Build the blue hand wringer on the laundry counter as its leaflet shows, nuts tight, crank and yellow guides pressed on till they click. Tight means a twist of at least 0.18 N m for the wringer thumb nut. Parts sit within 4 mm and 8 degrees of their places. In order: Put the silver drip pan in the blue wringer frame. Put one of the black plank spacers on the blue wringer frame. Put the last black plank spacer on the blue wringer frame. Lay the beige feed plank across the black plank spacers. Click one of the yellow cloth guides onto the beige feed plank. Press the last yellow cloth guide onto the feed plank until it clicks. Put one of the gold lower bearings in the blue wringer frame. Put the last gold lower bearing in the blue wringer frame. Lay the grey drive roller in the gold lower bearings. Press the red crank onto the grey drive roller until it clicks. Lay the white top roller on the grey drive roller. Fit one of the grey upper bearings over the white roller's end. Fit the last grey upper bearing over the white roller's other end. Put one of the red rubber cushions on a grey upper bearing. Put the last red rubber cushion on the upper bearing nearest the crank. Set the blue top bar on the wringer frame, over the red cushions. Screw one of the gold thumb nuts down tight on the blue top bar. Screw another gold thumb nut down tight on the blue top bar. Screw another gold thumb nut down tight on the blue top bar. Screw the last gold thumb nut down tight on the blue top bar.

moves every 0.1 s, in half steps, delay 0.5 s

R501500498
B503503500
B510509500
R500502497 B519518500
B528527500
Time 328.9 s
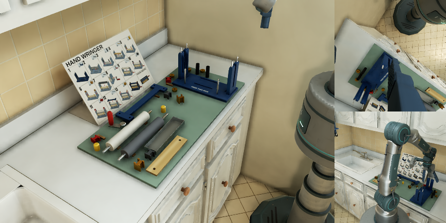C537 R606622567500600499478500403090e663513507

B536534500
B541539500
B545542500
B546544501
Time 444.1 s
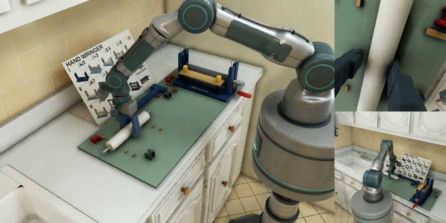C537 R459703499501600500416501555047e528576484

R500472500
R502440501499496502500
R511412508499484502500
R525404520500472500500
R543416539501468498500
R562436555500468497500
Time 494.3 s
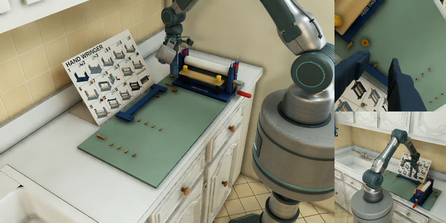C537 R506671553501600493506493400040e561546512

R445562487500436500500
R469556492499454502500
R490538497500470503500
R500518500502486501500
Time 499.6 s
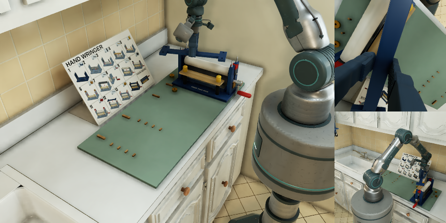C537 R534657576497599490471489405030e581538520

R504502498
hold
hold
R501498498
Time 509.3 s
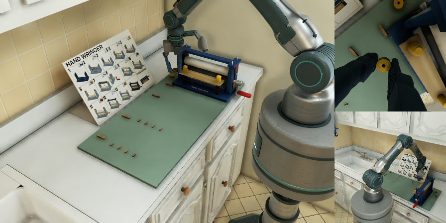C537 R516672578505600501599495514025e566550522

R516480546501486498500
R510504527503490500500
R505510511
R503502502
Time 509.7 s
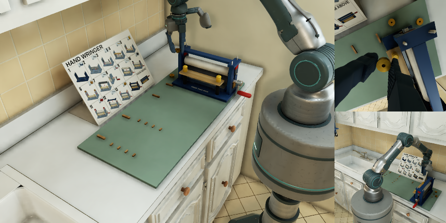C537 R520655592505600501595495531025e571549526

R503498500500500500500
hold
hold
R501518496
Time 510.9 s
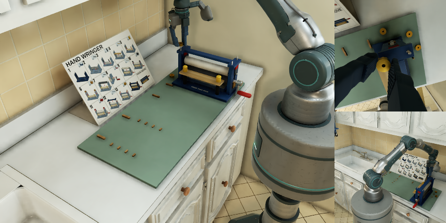C537 R523657601505600501592495539025e571554531

R502504487500594500500
R499502484500614500500
R499502484499618502500
R495502486499618502500
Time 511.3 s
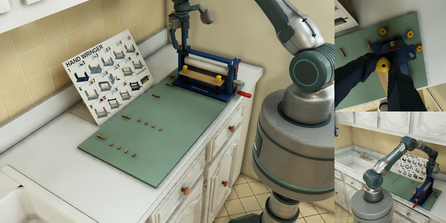C537 R523660601505600501592495539025e570555532

R494500488500618500500
R490502490500618500500
R490502493499620502500
R489500495499618502500
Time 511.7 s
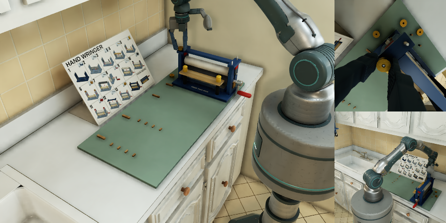C537 R523661599506600498596494472025e570556532

R490500497499618502500
R490500500500618503500
R490500503502618501500
R494500505500618500500
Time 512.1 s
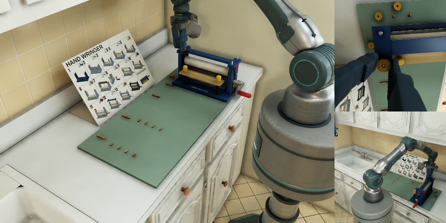C537 R521661597504600495549494413025e570556532

R495500506499618502500
R499500509502618501500
R500500510502618501500
R503500510500618500500
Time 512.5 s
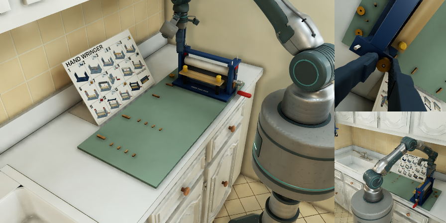C537 R518662597498600495453494412025e570556532

R506500509500620500500
R509500509502620501500
R511500505500618500500
R512500504500618500500
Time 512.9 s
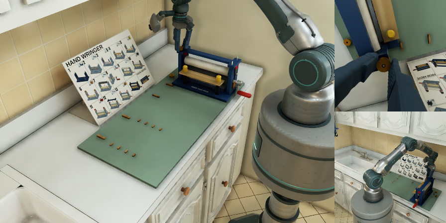C537 R516662600495600498402495480025e570556532

R514500501501618498500
R516500499501618498500
R515500496500618500500
R515500493500618500500
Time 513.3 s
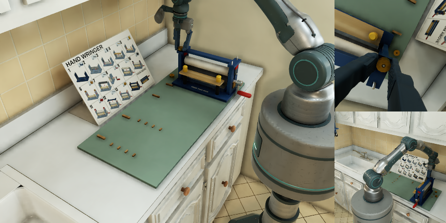C537 R517662602495600502417495555025e570556532

R513500492498610499500
R509500491498568499500
R505500494498524499500
hold
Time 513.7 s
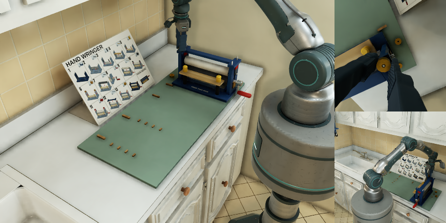C537 R520662603499600505501495600025e571555532

hold
R501500496
hold
R501500496500498500510
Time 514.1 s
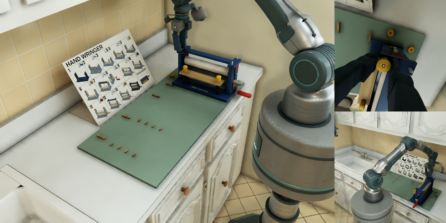C537 R522662603503600504560495580025e570555532

R502500497500498500508
R504500501
R500500503500470500500
R494500505500424500500
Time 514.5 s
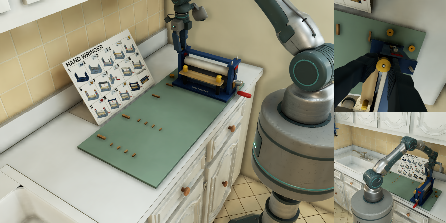C537 R522662603503600504561495579025e570555532

R489500502500394500500
R487498501500386500500
R485498497502386501500
R486500492500386503500
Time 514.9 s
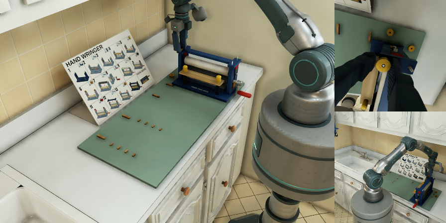C537 R522662603503600504558495581033e570556532

R488500489500386503500
R491498489500386500500
R493498485500386500500
R495500484500386500500
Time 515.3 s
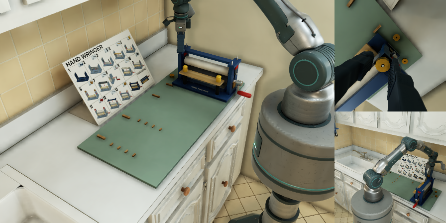C537 R519662604500600504485496599033e570556532

R499500482500386503500
R501500481499386502500
R507500483500386500500
R509500484500386500500
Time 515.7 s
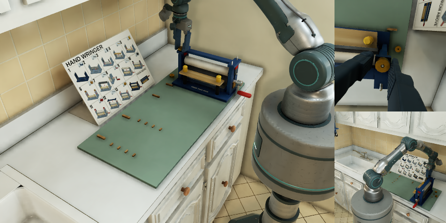C537 R516662602496600502416496554033e570556532

R511500485500386500500
R512500487500386500500
R514500491498386499500
R518498493498386499500
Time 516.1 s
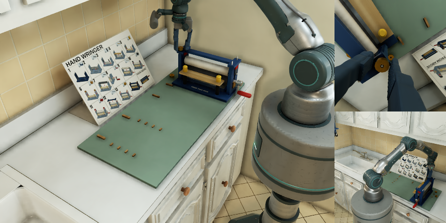C537 R516662599495600498404495471033e570556532

R518500496500386500500
R517500500500386500500
R516500505500386500500
R515500506501386498487
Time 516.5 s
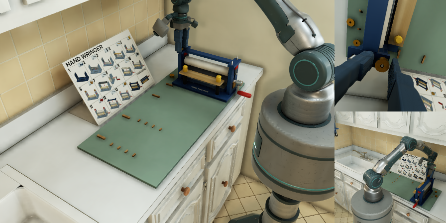C537 R518662596498600495459495409033e570555532

R509500504501416498500
R500498503500462500500
R501500496498522499500
R496500492500576500500
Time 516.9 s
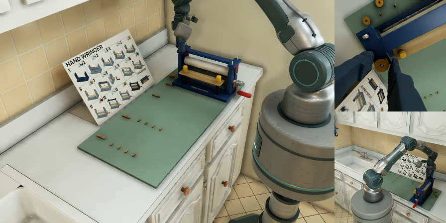C537 R521662596502600495542494409033e571555532

R491500491500608500495
R490500493500616500500
R491500496500614500500
R490500497500614500500
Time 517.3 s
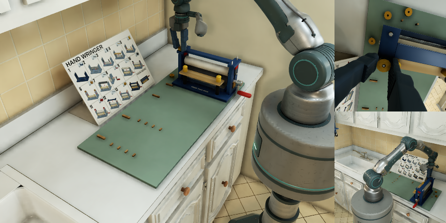C537 R522662598504600496580495440024e570555532

R490500500499614502500
R492500501499614502500
R492500504500614500500
R495500506500614500500
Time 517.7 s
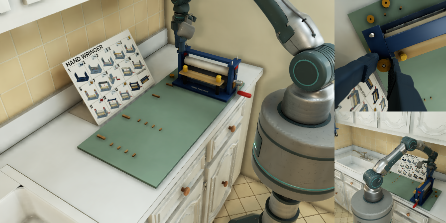C537 R520662597502600495523494403024e570556532

R497500508502614501500
R499500509502614501500
R501500508502614501500
R504500508502616501500
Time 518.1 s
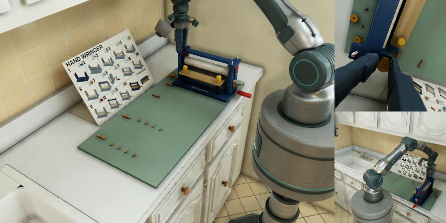C537 R518662598497600495434495425024e570556532

R507500508502616501500
R508500506500614500500
R511500505500614500500
R513500502500614500500
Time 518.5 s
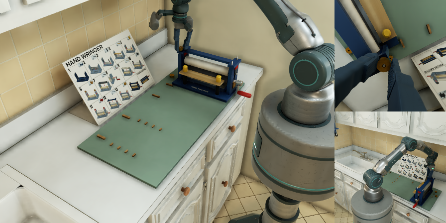C537 R517662600495600499400495501024e570556532

R513500499501614498500
R514500498501614498500
R514500495500614500500
R513500492500614500510
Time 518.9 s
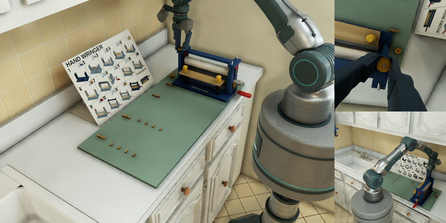C537 R518662603496600503436496576024e570556532

R512500494500584500509
R508500499498538499500
R502500501498480499500
R494500505501426498500
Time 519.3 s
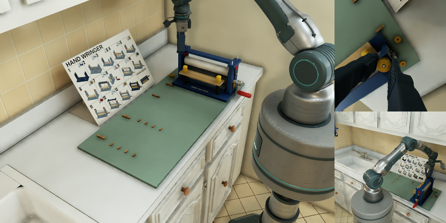C537 R520662603500600504515496599024e570555532

R489500502501394498500
R486498499500386500500
R485498497500386503500
R486500495500388503500
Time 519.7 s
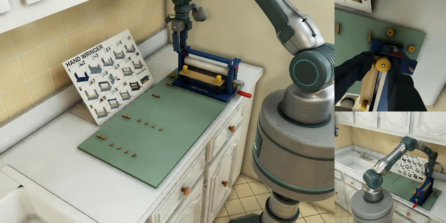C537 R522662603503600503559496581033e571556532

R490500490502388501500
R491500489500386500500
R493498485500386500500
R495500484499388502500
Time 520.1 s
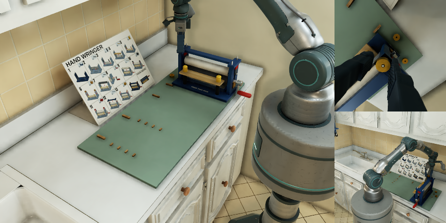C537 R519662604500600504486496599033e570556532

R497498483499388502500
R500500483499388502500
R505500484502388501500
R507500483500388500500
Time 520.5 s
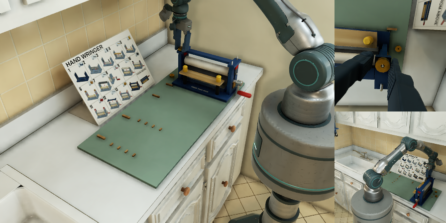C537 R517662602496600502417496555033e570556532

R512498484500388500500
R512500487500386500500
R515500489500386500500
R516500492498388499500
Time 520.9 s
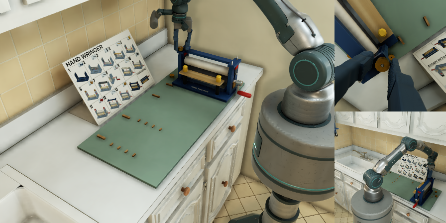C537 R516662599495600498403495474033e570556532

R518500496498388499500
R517500500500388500500
R516500502500388500500
R514500505501388498500
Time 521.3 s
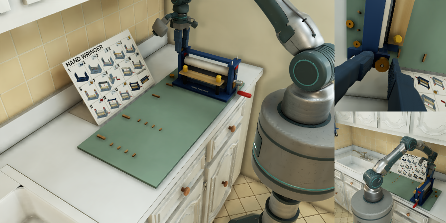C537 R518662597498600495456495411033e570555531

R514500508501388498500
R510500510500388500500
R509498511500388500500
R505500514503388500500
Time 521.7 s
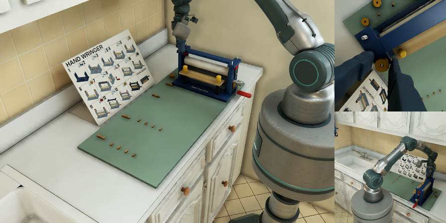C537 R521662596501600495537494407033e571555532

R501500508503416500500
R502500501500462500500
R501500498500492500500
hold
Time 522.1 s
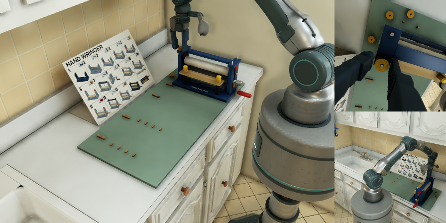C537 R523662599505600497594495466033e571555532

R502500497500500500487
R501498496
R498498496
R495500494501530498500
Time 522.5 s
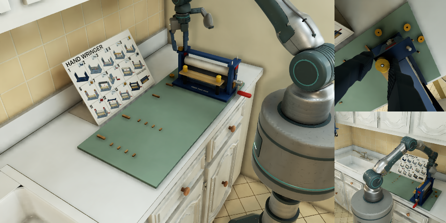C537 R524662601505600500599495514033e571556532

R500500490501576498500
R499500487502606501500
R498500486500614500495
R495500489499614502500
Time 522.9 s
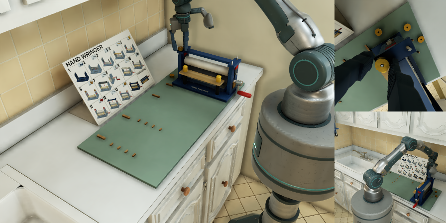C537 R523662600505600500599495514028e570556532

R494500488499612502500
R493500492499612502500
R492500494499612502500
R491500496500614500500
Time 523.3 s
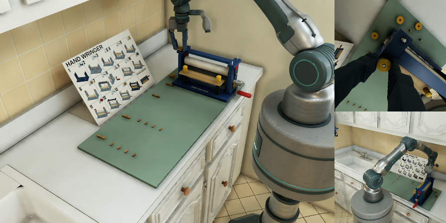C537 R522662599505600498591495458024e570556532

R491500499500614500500
R493500500499612502500
R493500502500612503500
R495500504499614502500
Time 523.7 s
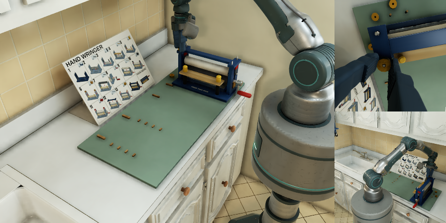C537 R520662597502600495529494404024e570556532

R496500505500614500500
R498500506500612500500
R500500507502612501500
R502500507502614501500
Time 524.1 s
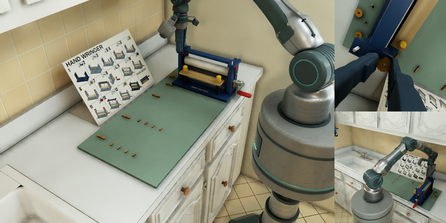C537 R518662598498600495448495415024e570556532

R504500508500614500500
R507500508500612500500
R508500506500612500500
R510500503500614500500
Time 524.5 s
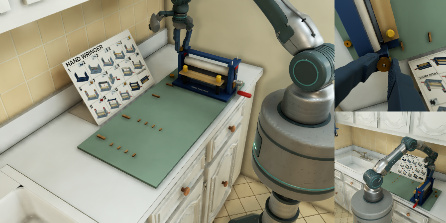C537 R517662599496600497404495472024e570556532

R512500501500614500500
R513500499500612500500
R512500497501612498500
R514500495501612498500
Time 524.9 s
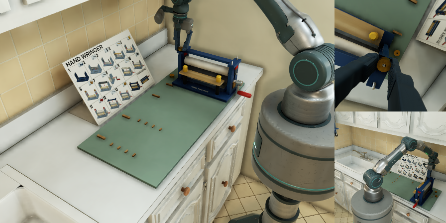C537 R517662602496600502422496562024e570556532

R512500494500612500510
R511500495500584500509
R508500499498538499500
R500500503498480499500
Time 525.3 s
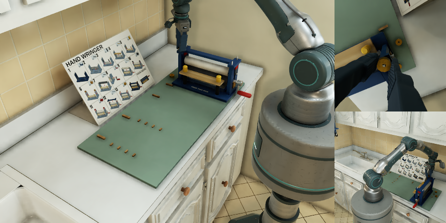C537 R520662603499600504495496600024e570555532

R494500505500426500500
R489500502502394501500
R487500498502386501500
R486498495500386500500
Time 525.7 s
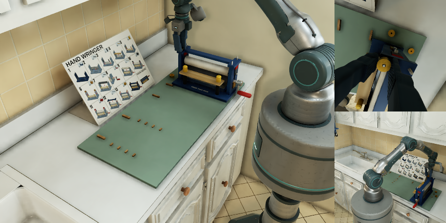C537 R522662603503600504559495580033e570556532

R488500493500388500500
R489500492502388501500
R489498487502388501500
R491498486499388502500
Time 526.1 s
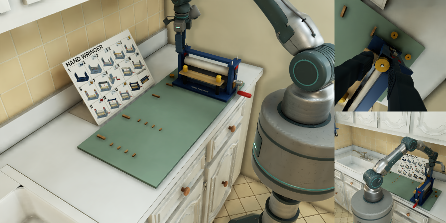C537 R520662604500600504507496600033e570556532

R495500484499386502500
R499500484500386500500
R501498481502388501500
R506500482499388502500
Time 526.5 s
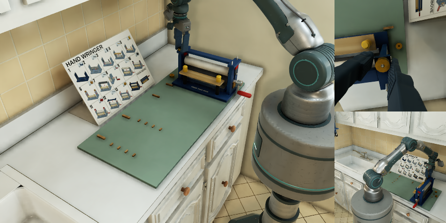C537 R517662603497600503430496572033e570556532

R509500484500388500500
R511500485500388500500
R511500485498388499500
R514500491498388499500
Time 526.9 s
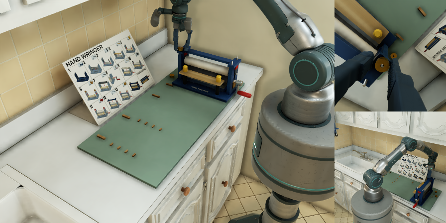C537 R516662600496600499400495495033e570556532

R518500493500386500500
R519500494500386500500
R517500497500388500500
R515500503500388500500
